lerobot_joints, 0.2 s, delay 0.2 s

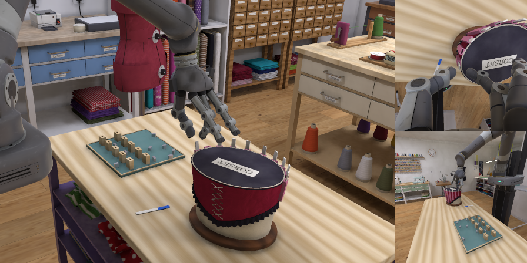R joints -49 45 -71 115 26 57 28, 542 -116 1020, 3 -23 -97, 8 -97 23, 20, tips 0 -22 175, 30 108 170, 0 21 177, -30 107 170. Torso joints 820. Base. Camera -201 -898 1520, 63 65 -42, 73 -68 4
{"j1.pos": -48.5, "j2.pos": 45.4, "j3.pos": -71.0, "j4.pos": 115.2, "j5.pos": 25.8, "j6.pos": 57.1, "j7.pos": 28.0, "grip.pos": 13, "thumb_x.pos": 0.0, "thumb_y.pos": -22.3, "thumb_z.pos": 175.0, "index_x.pos": 30.3, "index_y.pos": 107.8, "index_z.pos": 170.3, "middle_x.pos": 0.0, "middle_y.pos": 20.8, "middle_z.pos": 177.5, "ring_x.pos": -30.3, "ring_y.pos": 106.5, "ring_z.pos": 170.3, "t1.pos": 819.6, "forward.pos": 0.0, "left.pos": 0.0, "turn_left.pos": 0.0}

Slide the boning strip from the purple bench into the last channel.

{"j1.pos": -51.7, "j2.pos": 42.7, "j3.pos": -76.7, "j4.pos": 112.8, "j5.pos": 19.1, "j6.pos": 63.9, "j7.pos": 28.0, "grip.pos": 20, "thumb_x.pos": 0.0, "thumb_y.pos": -27.9, "thumb_z.pos": 175.4, "index_x.pos": 30.3, "index_y.pos": 123.1, "index_z.pos": 158.2, "middle_x.pos": 0.0, "middle_y.pos": 25.9, "middle_z.pos": 177.5, "ring_x.pos": -30.3, "ring_y.pos": 123.1, "ring_z.pos": 158.7, "t1.pos": 820.0, "forward.pos": 0.0, "left.pos": 0.0, "turn_left.pos": 0.0}
